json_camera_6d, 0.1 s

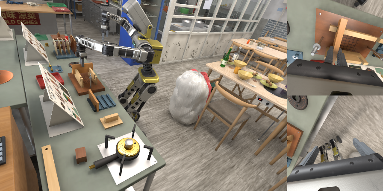R -379 -574 1608, -16 80 57, 13 -56 82, 110. L -513 -257 1366, -13 84 53, 56 50 -66, 13. Base. Camera 1603, 16 -80 -58
{"right": {"position": [-0.379, -0.574, 1.608], "rotation": [-0.977, -0.210, 0.015, 0.133, -0.558, 0.819], "gripper": 0.110}, "left": {"position": [-0.513, -0.257, 1.366], "rotation": [0.816, -0.214, 0.537, 0.563, 0.502, -0.656], "gripper": 0.013}, "base": [0.000, 0.000, 0.000]}

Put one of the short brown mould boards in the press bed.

{"right": {"position": [-0.379, -0.574, 1.609], "rotation": [-0.978, -0.210, 0.015, 0.133, -0.558, 0.819], "gripper": 0.110}, "left": {"position": [-0.515, -0.258, 1.368], "rotation": [0.817, -0.217, 0.535, 0.561, 0.516, -0.647], "gripper": 0.000}, "base": [0.000, 0.000, 0.000]}
